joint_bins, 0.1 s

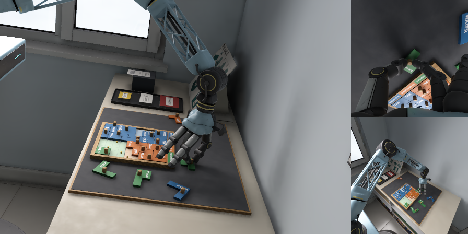R joints -28 65 -40 85 45 51 113, 804 26 43, -6 -5 -100, -76 -64 8, 11, tips 0 -17 176, 30 125 157, 0 17 178, -30 125 157. Torso joints 579. Base. Camera 622 -1199 706, 8 92 -39, 99 -2 15

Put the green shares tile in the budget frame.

128 127 128 128 128 129 128 0 128 129 128 128 126 130 128 127 128 128 126 130 128 128 128 128
